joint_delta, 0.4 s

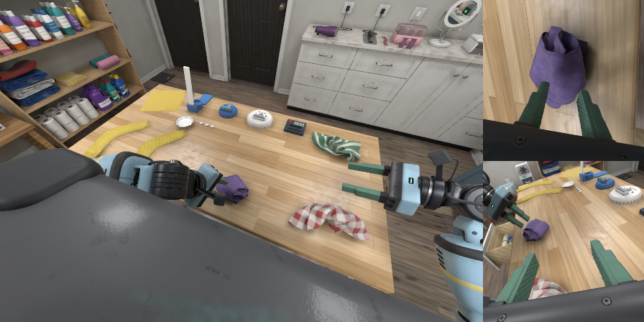R joints 37 28 -7 110 -88 79 -48, 464 -142 1017, 17 92 -34, 98 -18 -2, 68. L joints 50 59 -61 144 28 -78 144, 362 194 902, 51 -20 -84, -78 32 -54, 38. Torso joints 471. Base. Head 22 52. Camera 139 28 1384, 57 23 -79, 38 -93 0

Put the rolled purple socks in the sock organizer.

R499500500499500500499500 L612440524457723355455526 B500500500
